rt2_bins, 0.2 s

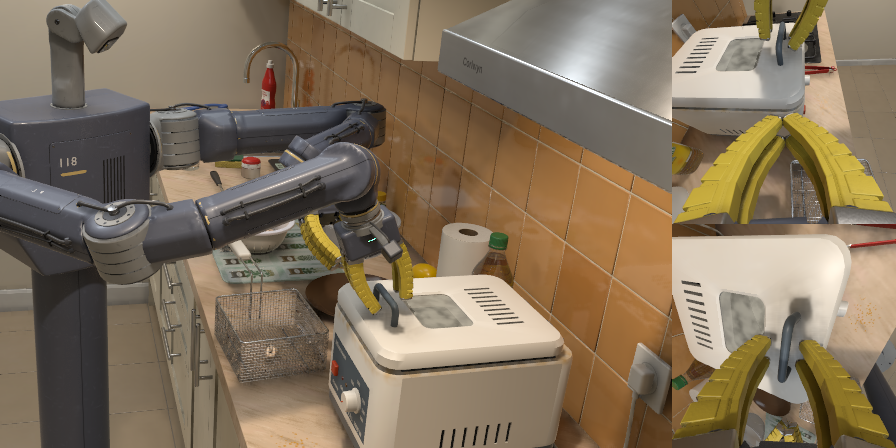R 706 156 267, 19 32 -93, -49 -79 -37, 34. L 538 235 249, 75 -32 -58, -40 -92 0, 0. Camera 1429 -858 873, -60 72 -36, 74 66 8

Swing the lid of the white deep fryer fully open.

0 129 129 125 128 128 128 177 128 128 128 128 128 128 255
